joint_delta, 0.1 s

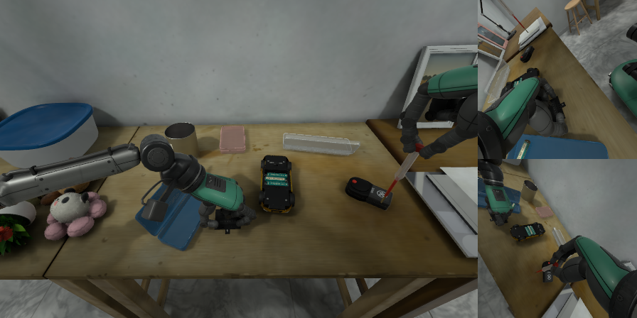R joints 89 77 -44 126 92 -79 16, 479 -230 224, 2 -1 -100, 85 52 1, 2, tips 15 38 124, 24 55 125, 6 56 125, -10 43 56, -22 42 51. L joints 88 52 -82 112 97 -56 -31, 462 60 6, -6 -1 -100, -10 99 -1, 22, tips 17 -21 106, 17 -73 108, 7 -44 74, -10 -40 66, -21 -39 60. Torso joints 121. Base. Head 5 25. Camera 223 7 418, 74 7 -67, 8 -100 -2

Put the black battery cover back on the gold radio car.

R500500500500500500500498t502511497i498493498m500496498r500500500l501499501 L505499484497500513495499t500500500i500501499m500500500r500499500l500500500 B500500500 E499500
